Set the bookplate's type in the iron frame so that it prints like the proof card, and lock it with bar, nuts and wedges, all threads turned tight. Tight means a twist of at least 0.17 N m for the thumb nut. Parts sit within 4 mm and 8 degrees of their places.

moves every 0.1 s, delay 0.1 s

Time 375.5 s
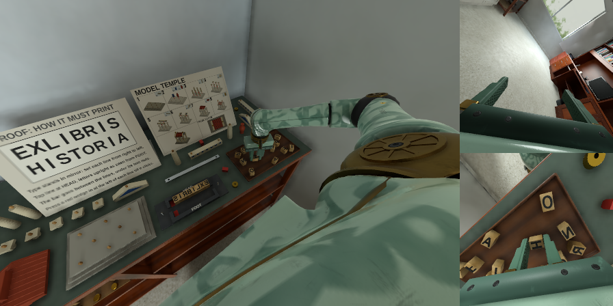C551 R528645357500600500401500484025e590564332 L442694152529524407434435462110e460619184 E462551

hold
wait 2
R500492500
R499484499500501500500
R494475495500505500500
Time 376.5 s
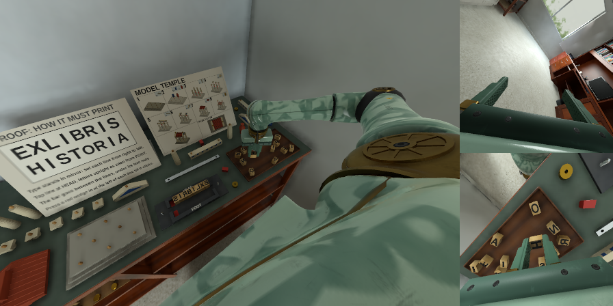C551 R522634353500600500400500499025e589561333 L442694152529524407434435462110e459619184 E462551

R451498458500535499500
R451499457500537500500
R451499456500538500500
R452500458500535500500
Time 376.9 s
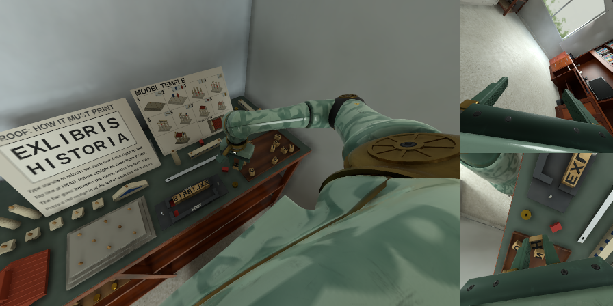C551 R503632335500600500411500545025e574569338 L442694152529524407434435462110e460619184 E462551

R454500460501531500500
R462502466500525500500
R471505473500519501500
R484510485500511501500
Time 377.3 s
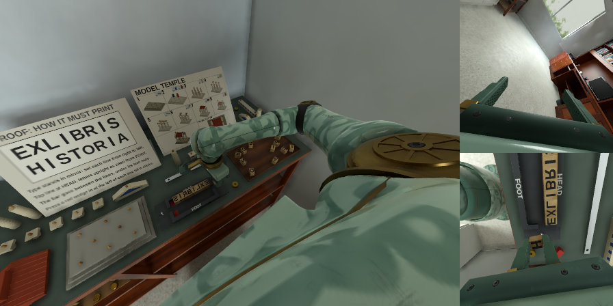C551 R485633319501600500439500579025e553575340 L442694152529524407434435462110e460619184 E462551

R494513494
R499509499500502500500
R500503500500501500500
hold
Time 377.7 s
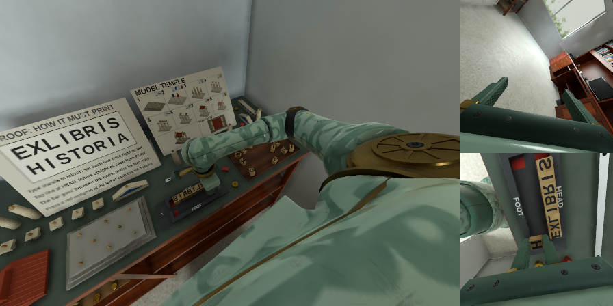C551 R480637315500600500448500585025e548578339 L442694152529524407434435462110e460619184 E462551

hold
R500506500
R500512499500499500500
R501515499
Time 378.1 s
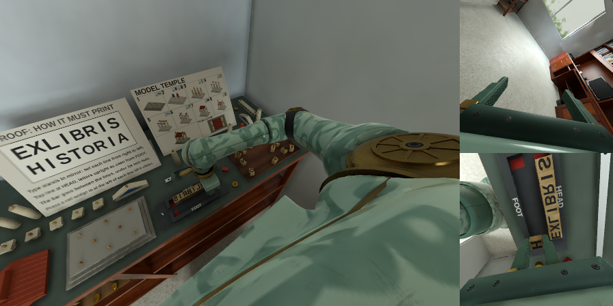C551 R480639315500600500448500585025e548579338 L442694152529524407434435462110e460619184 E462551

R501513500
R502510500
R502506499
R502503499
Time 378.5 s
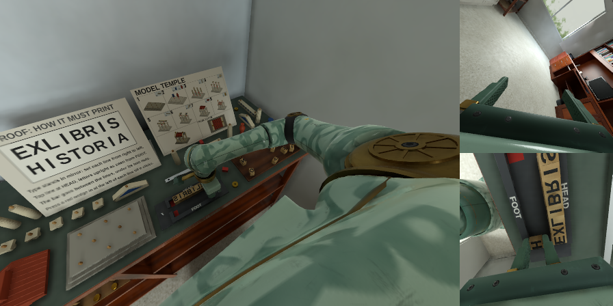C551 R481644315500600500447500585025e549582337 L442694152529524407434435462110e460619184 E462551

R502501499
R502500499
hold
hold
R502500499500500500510
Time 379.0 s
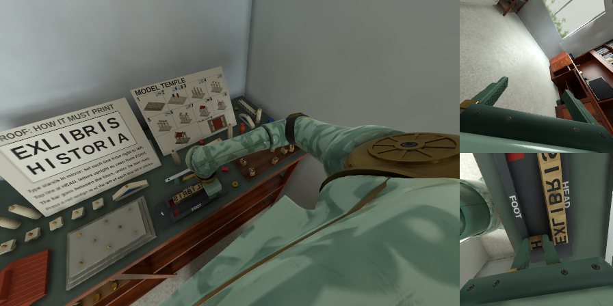C551 R481645315500600500447500585025e549582336 L442694152529524407434435462110e460619184 E462551

R502500499500500500507
hold
hold
hold
hold
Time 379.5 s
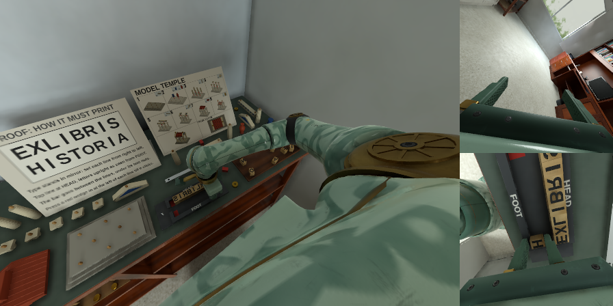C551 R481645315500600500447500585032e550582336 L442694152529524407434435462110e460619184 E462551

R500491500
R502483502
R511478509500504500500
R522478519500508499500
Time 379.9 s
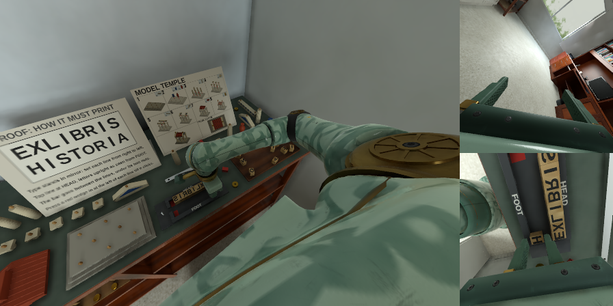C551 R482640315500600500447499585032e550580338 L442694152529524407434435462110e460619184 E462551

R536486531499512499500
R547495539499515500500
R552500543500519500500
R554500545500521500500
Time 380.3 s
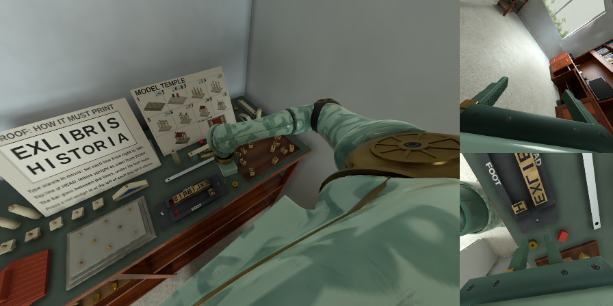C551 R498635329500600500464500593032e566572339 L442694152529524407434435462110e460619184 E462551

R554500545500521499500
R553500545500522499500
R553500545500522499500
R554500545501522500500
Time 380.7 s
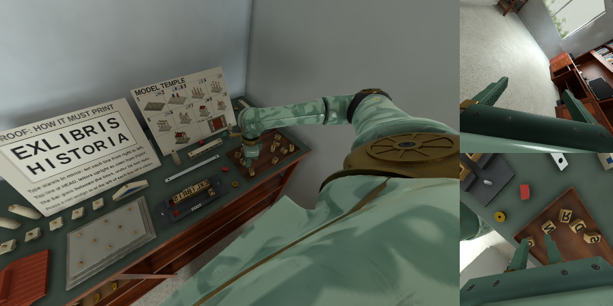C551 R520635348500600499496501600032e586562334 L442694152529524407434435462110e460619184 E462551

R552500543501520500500
R551500542500518499500
R544500537500514499500
R536501530500510500500
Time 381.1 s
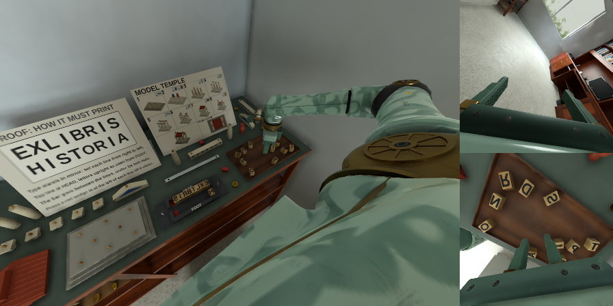C551 R541636366500600499523501597032e596555329 L442694152529524407434435462110e460619184 E462551

R524505520501507500500
R512509510
R504507503
R501503501500500500500
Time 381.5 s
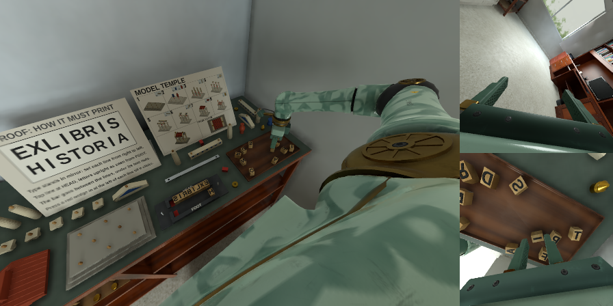C551 R550638373500600500531500595032e598554328 L442694152529524407434435462110e460619184 E462551

R500500500
hold
R500500499
R500504499
R501509499
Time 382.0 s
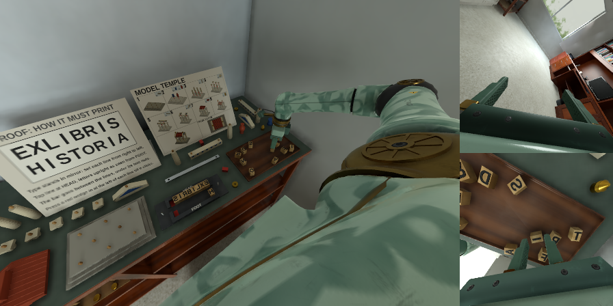C551 R550638373500600500531500595032e598554328 L442694152529524407434435462110e460619184 E462551

R500512499
R500512499
R500510499
R500507500
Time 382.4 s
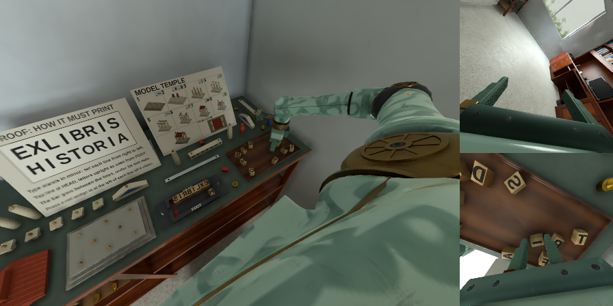C551 R550643373500600500531500595032e597556329 L442694152529524407434435462110e460619184 E462551

R500504500
hold
hold
R500499500500500500484
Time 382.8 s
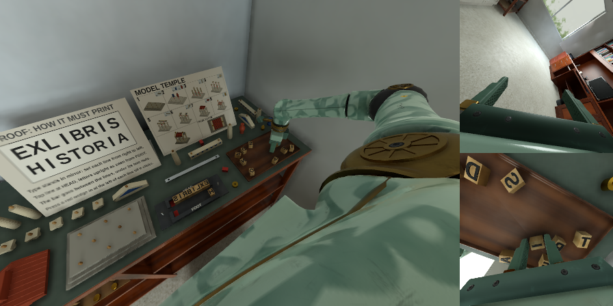C551 R550645373500600500531500595032e596557329 L442694152529524407434435462110e460619184 E462551

hold
hold
hold
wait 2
R500492499
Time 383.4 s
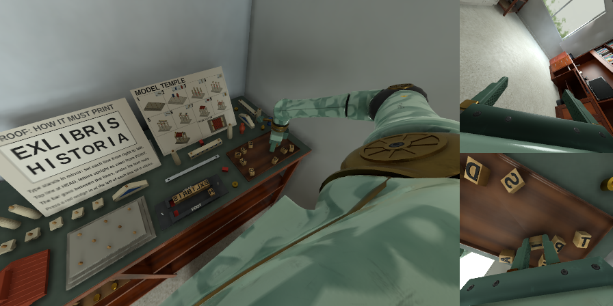C551 R550645373500600500531500595025e596557329 L442694152529524407434435462110e460619184 E462551

R499483499
R493474495500498500500
R485470488500494500500
R470477476500490500500
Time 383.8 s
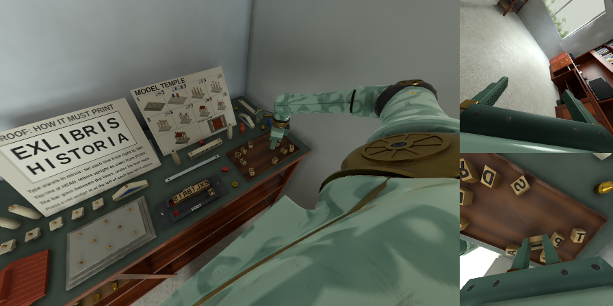C551 R548637372500600500529500596025e598554328 L442694152529524407434435462110e460619184 E462551

R458487466500487500500
R450496459499485500500
R448499458499483500500
R448500458500481500500e473518515
